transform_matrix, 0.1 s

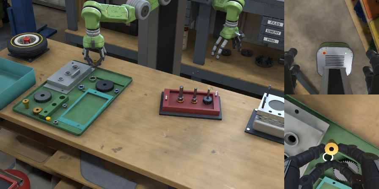R 207 -616 79, 0 -1 -100, 49 87 0, 19, tips 18 -17 146, 18 18 146, -18 5 146, -18 -5 146. L 386 46 31, 0 0 -100, 0 -100 0, 126, tips 18 74 147, 18 -74 147, -18 -74 147, -18 74 147. Base. Camera 1540 -1240 984, -67 45 -60, 54 84 2
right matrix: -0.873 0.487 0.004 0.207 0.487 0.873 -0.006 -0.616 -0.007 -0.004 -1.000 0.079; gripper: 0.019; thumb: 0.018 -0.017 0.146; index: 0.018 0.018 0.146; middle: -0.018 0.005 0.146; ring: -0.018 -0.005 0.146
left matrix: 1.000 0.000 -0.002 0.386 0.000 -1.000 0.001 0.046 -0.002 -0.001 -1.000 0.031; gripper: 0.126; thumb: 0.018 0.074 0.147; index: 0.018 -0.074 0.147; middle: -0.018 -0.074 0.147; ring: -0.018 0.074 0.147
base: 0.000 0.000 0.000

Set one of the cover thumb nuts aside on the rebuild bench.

right matrix: -0.873 0.488 0.002 0.174 0.488 0.873 -0.003 -0.614 -0.003 -0.002 -1.000 0.085; gripper: 0.005; thumb: 0.018 -0.006 0.142; index: 0.018 0.001 0.140; middle: -0.018 -0.012 0.137; ring: -0.018 0.012 0.137
left matrix: 1.000 0.000 -0.001 0.386 0.000 -1.000 0.000 0.046 -0.001 0.000 -1.000 0.031
